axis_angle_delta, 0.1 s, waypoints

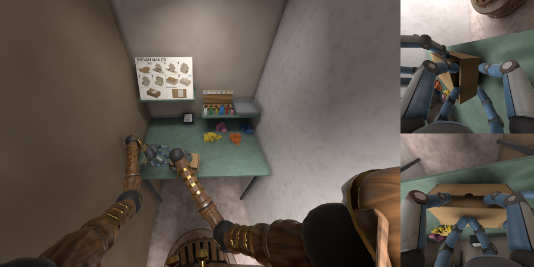R 625 28 115, 38 -10 -92, 83 49 29, 61, tips 0 -64 178, 61 4 178, -1 17 171, -12 2 171. L 678 156 94, -19 -71 -68, -54 66 -53, 71, tips 0 50 179, 44 6 178, -1 -41 179, -50 0 179. Base. Head -8 47. Camera 114 -9 974, 67 -10 -74, -14 -99 0

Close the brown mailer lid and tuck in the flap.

right position: -0.5 -0.3 -1.3; rotation: 0.14 0.99 0.01 6.1; gripper: 6.1; thumb: 0.0 0.0 0.0; index: 0.4 -0.6 0.1; middle: 0.1 0.0 0.1; ring: -0.1 -0.3 0.1
left position: 1.1 1.1 2.1; rotation: 0.80 -0.51 0.32 4.9; gripper: 7.7; thumb: 0.0 0.0 0.0; index: 0.5 -0.5 0.1; middle: -0.2 -0.6 0.0; ring: 0.0 0.0 0.0
base: 0.0 0.0 0.0
